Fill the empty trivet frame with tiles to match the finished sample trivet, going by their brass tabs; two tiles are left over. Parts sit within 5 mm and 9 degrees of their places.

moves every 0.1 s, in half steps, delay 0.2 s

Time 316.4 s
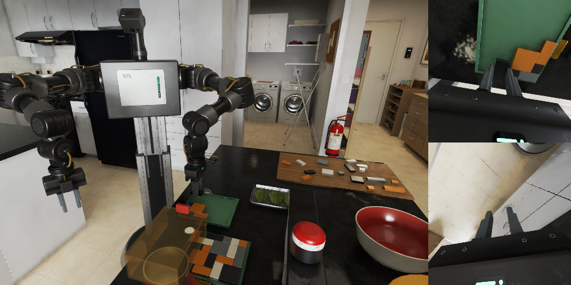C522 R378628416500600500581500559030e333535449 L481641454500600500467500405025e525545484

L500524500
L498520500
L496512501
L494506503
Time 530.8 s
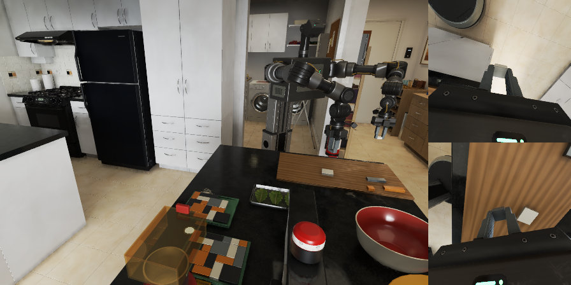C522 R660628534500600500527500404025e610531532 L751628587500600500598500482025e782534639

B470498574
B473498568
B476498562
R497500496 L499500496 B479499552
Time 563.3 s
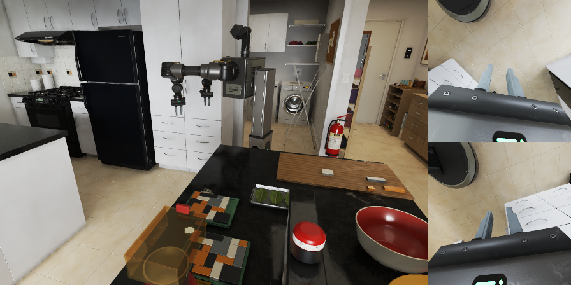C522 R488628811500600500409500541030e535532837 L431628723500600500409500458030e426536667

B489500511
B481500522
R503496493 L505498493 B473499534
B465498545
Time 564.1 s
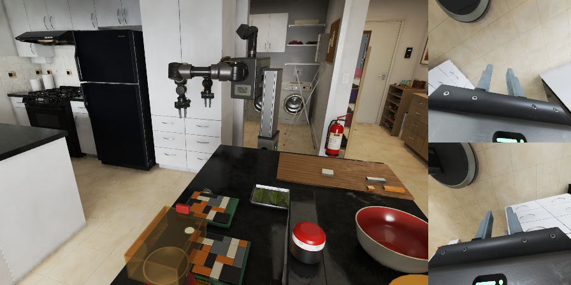C522 R490628793500600500405500531030e534532824 L443629699501600500415500448030e444536643

B436495576
B432494579
B429493582
L502498500 B428493583
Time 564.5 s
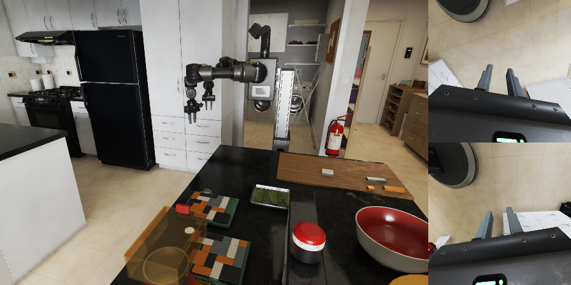C522 R493629763500600500401500511030e530532803 L466629662501600500427501432030e478536607

B426493583
R500500502 L500498502500498500500 B425493583
B426493581
B428493579
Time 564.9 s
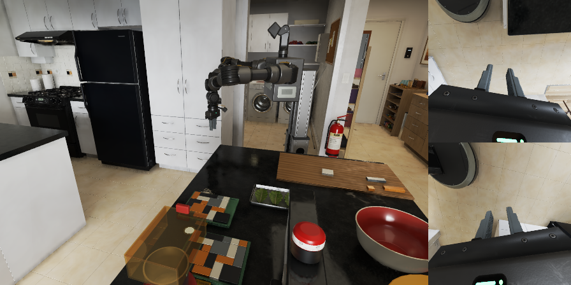C522 R508628724500600501401500483030e534532769 L510629619501600500448501414030e544536567

B431494576
R499502504 L499500504 B434494572
B438495567
B442495562
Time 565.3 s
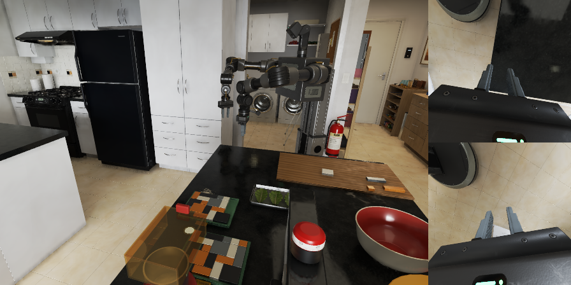C522 R528628698500600501407500463030e541532751 L552628596500600501468501405030e588536553

B448496557
B454497550
L496502501 B461497541
R494502503 B467498533
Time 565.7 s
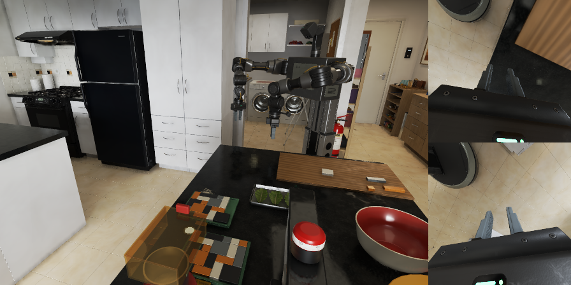C522 R550628679500600500416500446030e553532733 L594628583500600501488501401030e637536548

B475498523
L494500503 B483499513
R496502503 L494500503500502500500 B491499506
B501499505
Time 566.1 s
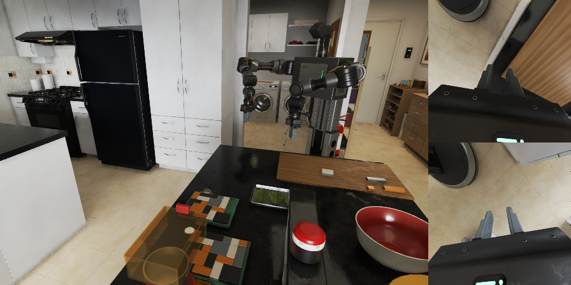C522 R565628669499600500423500436030e562532723 L620628580500600501500501400030e668536551

B513499515
R495504497 B526500534
L497504492 B538501556
R498502488 B549503570
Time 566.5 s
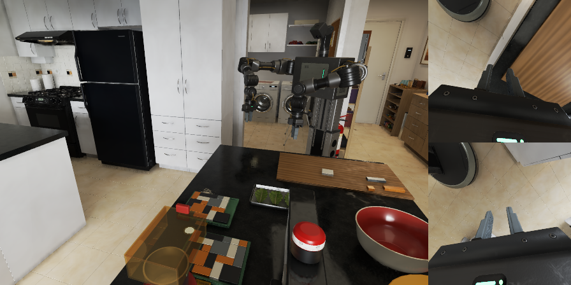C522 R565628670499600500423499436030e561532723 L620628580499600500499500400030e667536550

R502500486 L502506488500498500500 B557504577
B561505581
B561505579
B558505575
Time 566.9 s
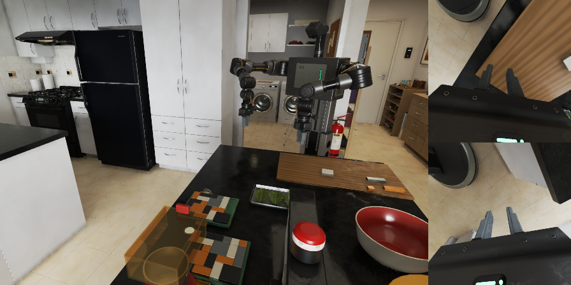C522 R555628635500600500435500424030e542532688 L623628556500600500516500401030e675536535

B552504566
R503498504 B542504555
B531503540
L501496506 B518502522
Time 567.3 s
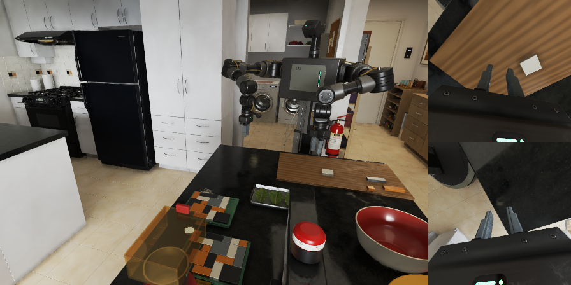C522 R550629587500600500453500412030e526532632 L634629525500600500538500407030e692536515

R500496510 L499494508500502500500
R498496512 L496494511
L498494511
hold
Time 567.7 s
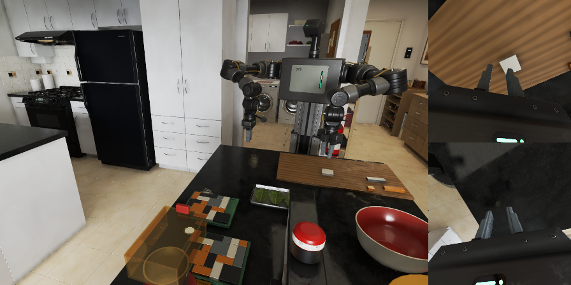C522 R551629574500600501459501409030e525532622 L639629517500600501543501410030e695536513

hold
hold
hold
hold
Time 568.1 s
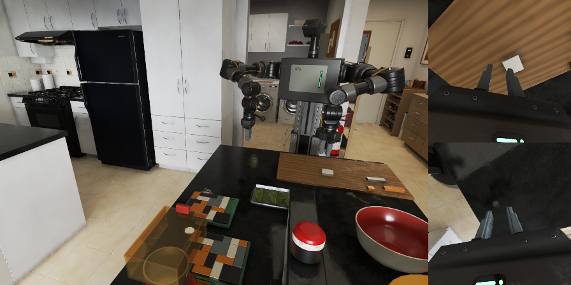C522 R551628576500600500459500409030e524532623 L639628519500600500542500409030e694536513

hold
hold
L513504480500508500508e510490498 B500500500
L528506457500516500500e524488496
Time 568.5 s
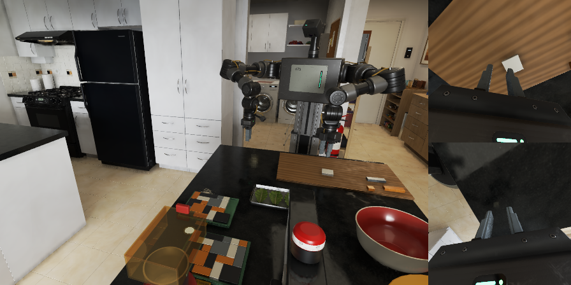C522 R551628576500600500459500409030e524532623 L639628519500600500542500409030e694536513

L546506432500526500500e538490496
L556506420500532500500e546492495
L559508414500536500500
L559508412498536500500
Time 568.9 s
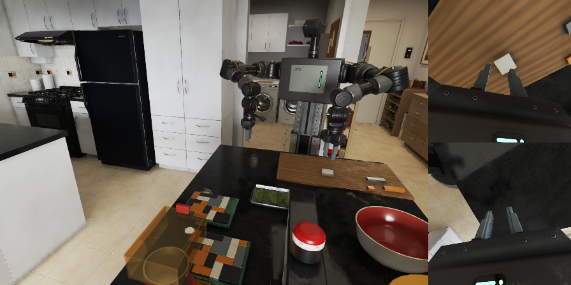C522 R551629576500600500459500409030e524532623 L645630509500600501530501405038e701534512

L561512411498536500500
L559508410498536500500
L559510410500536500500
L557512412500534500500e504500497
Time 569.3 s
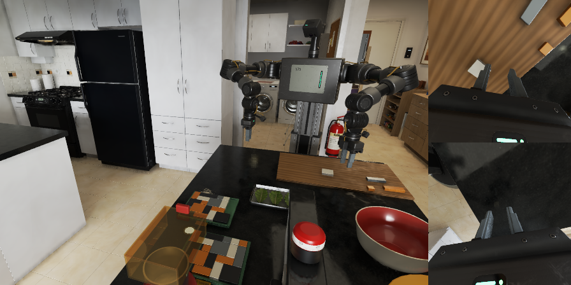C522 R551628576500600500459500409030e524532623 L657631491500600500505500400038e708534511

L553516423498532500500e500508500
L542518435498528500500e493516497
L528522459498520498500e492524499
L515520477498514498500e492520501
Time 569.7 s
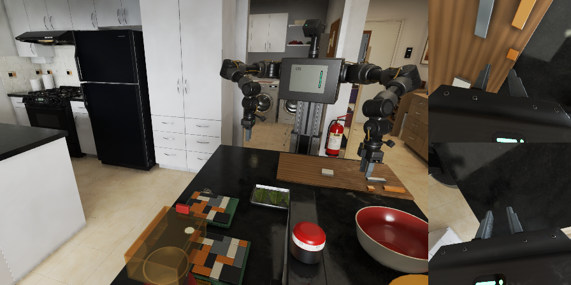C522 R551628576500600500459500409030e524532623 L667634476500600501484501401038e708535511

L507516493
L502506498
hold
hold
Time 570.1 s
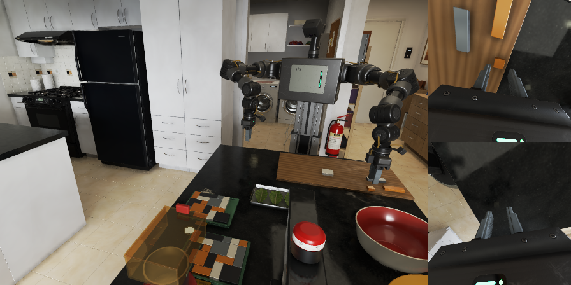C522 R551628576500600500459500409030e524532623 L671638470500600500473500404038e707539511

hold
L498520502
L499540504
L499546504
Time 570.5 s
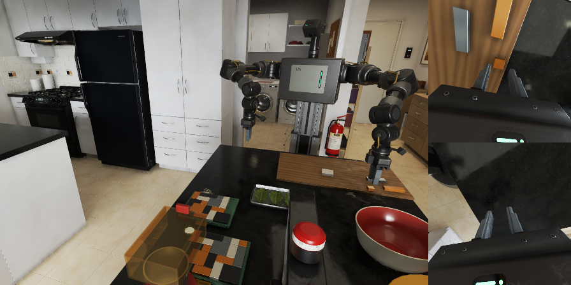C522 R551628576500600500459500409030e524532623 L671638470500600500474500404038e707539511

L500536500500500502500
L500524500
L500516500
L500508500
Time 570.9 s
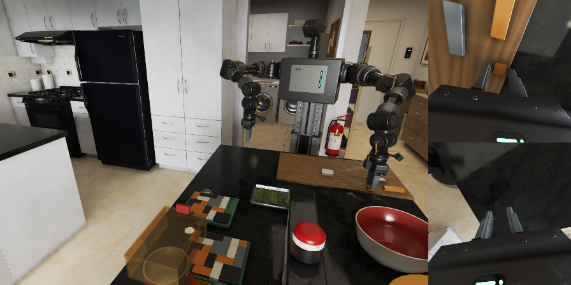C522 R551628576500600500459500409030e524532623 L670646471500600500473500404038e705544512

hold
L500502500
L500500500500500500483
hold
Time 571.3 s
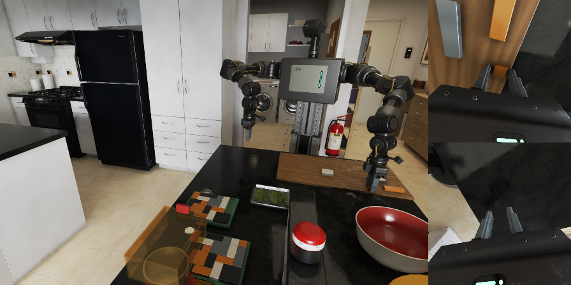C522 R551628576500600500459500409030e524532623 L670648471500600500473500404038e704546512

hold
hold
L500492500
L500458500
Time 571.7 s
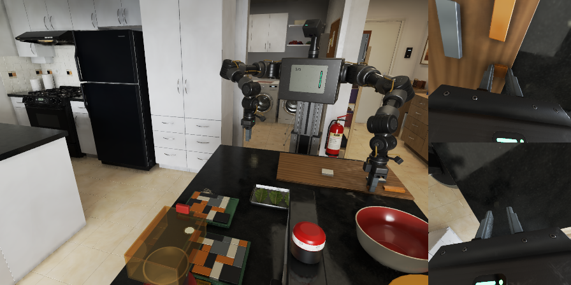C522 R551628576500600500459500409030e524532623 L670648471500600500473500404025e704546512

L500418500
L500402500
L500412502
L500448502
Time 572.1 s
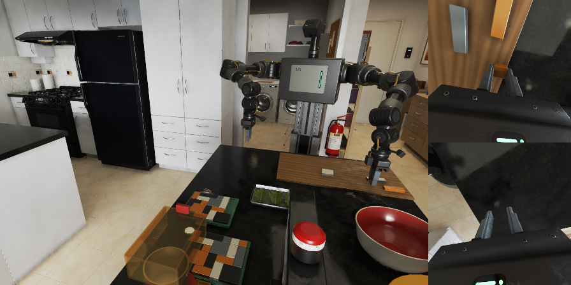C522 R551628576500600500459500409030e524532623 L670638470500600500474500404025e707541511

L498480500
hold
hold
hold
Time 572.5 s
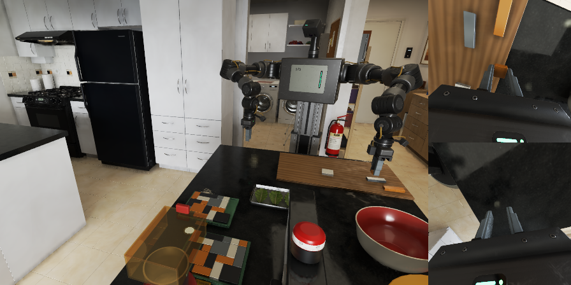C522 R551628576500600500459500409030e524532623 L670628471500600500473500404025e709533511

B500500502
B500500508
B499500516
B498500525
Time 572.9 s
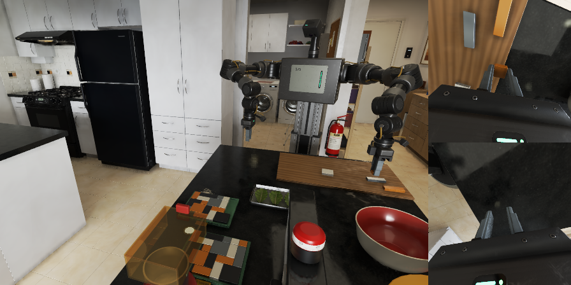C522 R551628575500600500459500409030e525532622 L672628471500600500474500403025e710533512

L506502499 B497500534
R504498499 L506500501 B497500542
R504498499 B497500549
L502498502 B496500557
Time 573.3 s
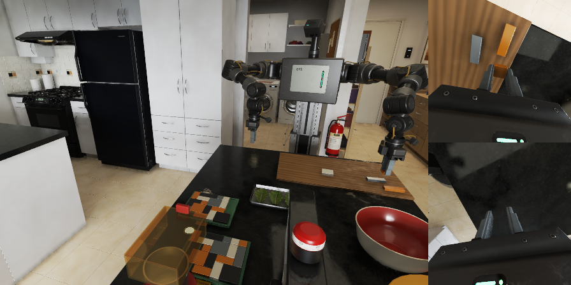C522 R558628567500600500466500406030e527532614 L686629472500600500482500402025e719534515

B495500564
R502500500 B495500569
B495500573
L502500502 B494500578
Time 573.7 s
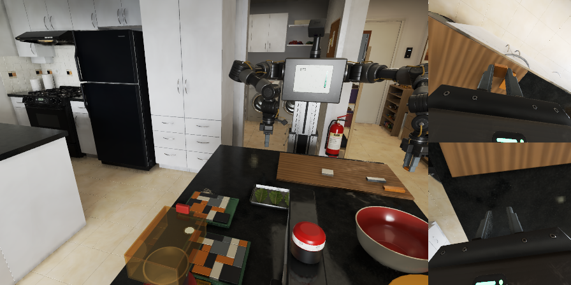C522 R576628551500600500483500402030e537532594 L718628480500600500499500400025e743533527

L502500502 B494500582
B494500584
B494500586
B493500586
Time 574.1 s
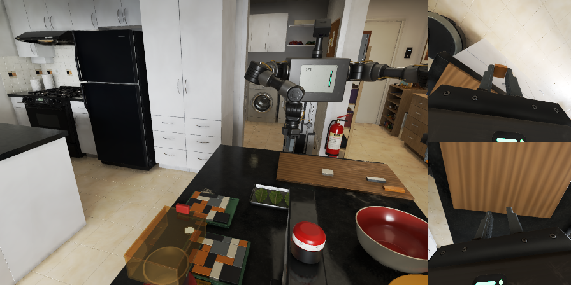C522 R607628534500600500509500400030e561532562 L763629502500600500524500403025e777533556

B493500586
R500498502 B493500586
B494500583
B494500580
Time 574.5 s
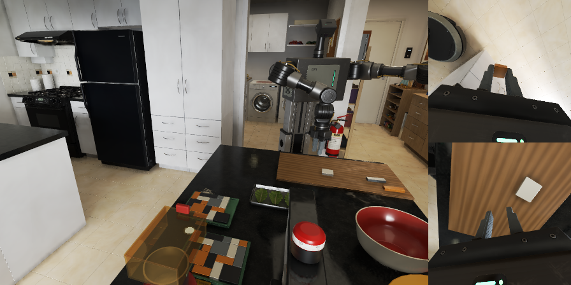C522 R640628526500600500533500406030e589532542 L800629533500600500548500412025e800533590

B494500578
B495500572
R498500500 L498498500 B495500566
B495500559
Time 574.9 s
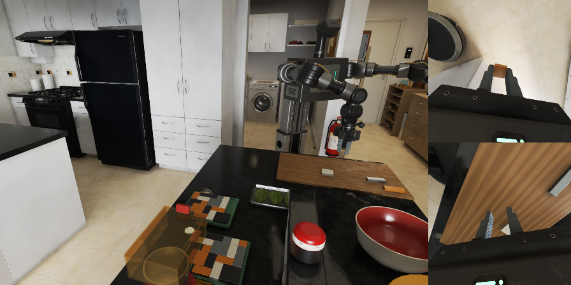C522 R672628525500600500553500415030e617532529 L825629568500600500566500425025e812533623

B496500553
R496500499 L498498498 B497500546
B497500538
L497500496 B497500529
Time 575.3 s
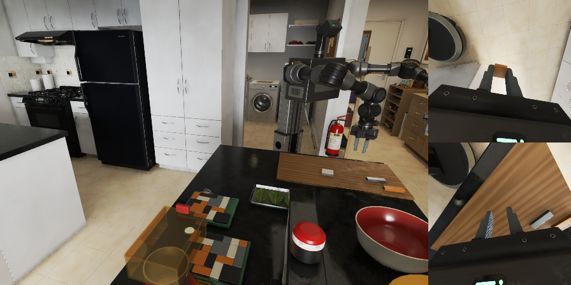C522 R691628529500600500565500424030e634532525 L837628593500600500576500435025e816533643

B498500520
B499500512
R496500499 L497498496
hold
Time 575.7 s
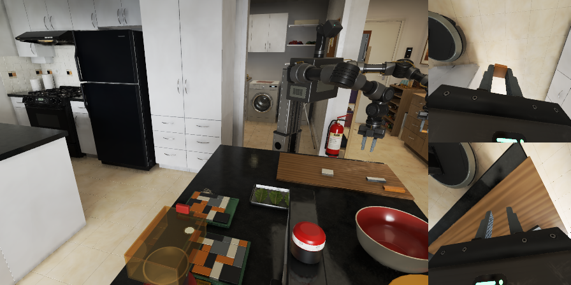C522 R701628532500600500571500429030e647532524 L841629607500600500581500441025e817534657

hold
hold
hold
hold
